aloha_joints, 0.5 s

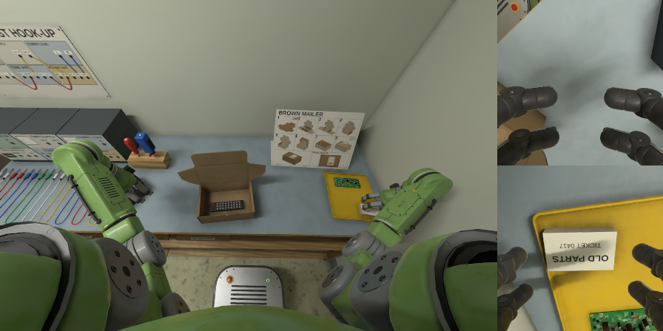R joints 50 3 44 59 139 127 6, 400 -554 69, 10 -2 -99, 18 98 0, 88, tips 18 -52 147, 18 52 147, -18 52 147, -18 -52 147. L joints 41 -25 89 52 125 154 -50, 399 416 180, 10 -13 -99, 62 78 -4, 34, tips 18 25 131, 18 -25 131, -18 -25 130, -18 25 130. Torso joints 791. Base. Camera 104 1 777, 58 1 -81, 2 -100 0
[0.710, -0.441, 1.548, 0.902, 2.181, 2.696, -0.874, 0.27, 0.018, 0.025, 0.131, 0.018, -0.025, 0.131, -0.018, -0.025, 0.130, -0.018, 0.025, 0.130, 0.876, 0.053, 0.760, 1.037, 2.425, 2.214, 0.103, 0.70, 0.018, -0.052, 0.147, 0.018, 0.052, 0.147, -0.018, 0.052, 0.147, -0.018, -0.052, 0.147, 0.791, 0.000, 0.000, 0.000]

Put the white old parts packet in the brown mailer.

[0.711, -0.444, 1.550, 0.904, 2.181, 2.697, -0.876, 0.27, 0.018, 0.025, 0.131, 0.018, -0.025, 0.131, -0.018, -0.025, 0.130, -0.018, 0.025, 0.131, 0.833, 0.156, 0.648, 0.924, 2.397, 2.140, 0.183, 0.70, 0.018, -0.053, 0.147, 0.018, 0.051, 0.147, -0.018, 0.051, 0.147, -0.018, -0.052, 0.146, 0.791, 0.000, 0.000, 0.000]
